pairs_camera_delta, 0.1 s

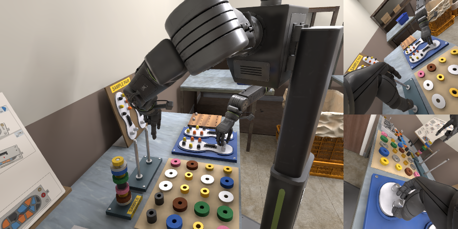R 251 136 988, 2 91 40, -79 27 -55, 27, tips 12 20 104, 20 59 105, 6 59 105, -8 34 55, -18 32 49. L -52 56 712, 4 92 40, -14 40 -91, 38, tips 13 -5 104, 12 -73 105, 5 -36 63, -9 -33 55, -18 -33 50. Base. Camera 572, -3 -92 -40

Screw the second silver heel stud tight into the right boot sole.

R: position x=+0 y=-1 z=+3 rotation rx=-1.4 ry=-26.8 rz=-12.2 grip=+1 thumb thumb_x=+0 thumb_y=+0 thumb_z=+0 index index_x=+0 index_y=+0 index_z=+0 middle middle_x=+0 middle_y=+0 middle_z=+0 ring ring_x=+0 ring_y=+0 ring_z=+0 little little_x=+0 little_y=+0 little_z=+0 | L: position x=+0 y=+0 z=+0 rotation rx=+0.0 ry=+0.0 rz=+0.0 grip=-1 thumb thumb_x=+0 thumb_y=+1 thumb_z=+0 index index_x=+0 index_y=-1 index_z=+0 middle middle_x=+0 middle_y=+0 middle_z=+0 ring ring_x=+0 ring_y=+0 ring_z=+0 little little_x=+0 little_y=+0 little_z=+0
